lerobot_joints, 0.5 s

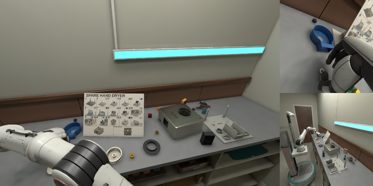R joints -54 47 59 -68 94 72, 594 493 28, 3 -3 -100, 81 -59 4, 13, tips 24 42 155, 25 91 157, 9 62 106, -14 58 94, -31 56 85. Torso joints 413. Base. Camera 30 137 649, 86 -21 -47, -24 -97 0
{"j1.pos": -54.1, "j2.pos": 46.9, "j3.pos": 58.6, "j4.pos": -68.4, "j5.pos": 93.8, "j6.pos": 71.8, "grip.pos": 10, "thumb_x.pos": 24.4, "thumb_y.pos": 41.9, "thumb_z.pos": 154.9, "index_x.pos": 24.7, "index_y.pos": 91.2, "index_z.pos": 156.9, "middle_x.pos": 8.7, "middle_y.pos": 61.9, "middle_z.pos": 105.7, "ring_x.pos": -13.8, "ring_y.pos": 57.5, "ring_z.pos": 93.6, "little_x.pos": -30.5, "little_y.pos": 55.7, "little_z.pos": 84.9, "t1.pos": 413.5, "forward.pos": 0.0, "left.pos": 0.0, "turn_left.pos": 0.0}

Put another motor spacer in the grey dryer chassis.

{"j1.pos": -54.0, "j2.pos": 48.0, "j3.pos": 59.2, "j4.pos": -67.9, "j5.pos": 92.0, "j6.pos": 73.7, "grip.pos": 10, "thumb_x.pos": 24.4, "thumb_y.pos": 41.9, "thumb_z.pos": 154.9, "index_x.pos": 24.7, "index_y.pos": 90.9, "index_z.pos": 156.8, "middle_x.pos": 8.7, "middle_y.pos": 62.1, "middle_z.pos": 106.0, "ring_x.pos": -13.8, "ring_y.pos": 57.5, "ring_z.pos": 93.0, "little_x.pos": -30.1, "little_y.pos": 55.8, "little_z.pos": 84.6, "t1.pos": 413.5, "forward.pos": -0.1, "left.pos": 0.1, "turn_left.pos": 0.0}
